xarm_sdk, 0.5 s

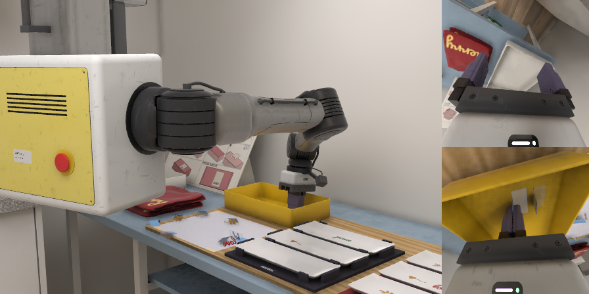R 638 -167 38, -13 5 -99, -94 31 14, 0. L 407 449 236, 0 0 -100, 0 100 0, 94. Base. Camera -752 -802 475, 83 53 -17, 53 -85 -1
right.set_servo_cartesian([638.2, -167.2, 38.0, 172.0, 0.2, -108.5])
right.set_gripper_position(0)
left.set_servo_cartesian([407.2, 449.4, 235.8, -180.0, 0.0, -180.0])
left.set_gripper_position(850)
base.move(0.0, 0.0, 0.0)

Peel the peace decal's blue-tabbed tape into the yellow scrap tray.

right.set_servo_cartesian([638.2, -167.2, 38.3, 172.0, 0.1, -108.0])
right.set_gripper_position(136)
left.set_servo_cartesian([407.1, 449.3, 235.6, -180.0, 0.0, -180.0])
base.move(0.0, 0.1, 0.0)
